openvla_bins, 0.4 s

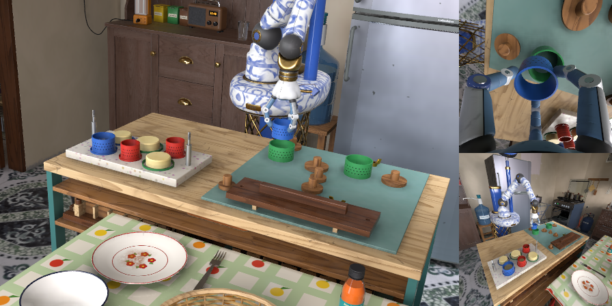R 176 -94 1810, -5 92 38, -58 28 -77, 64, tips 0 -39 146, 35 21 146, -35 21 146. Base. Camera 698, 6 -92 -38

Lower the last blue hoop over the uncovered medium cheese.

41 123 124 129 126 128 89 128 128 128 128 128 128 128 128 128 128 128 128
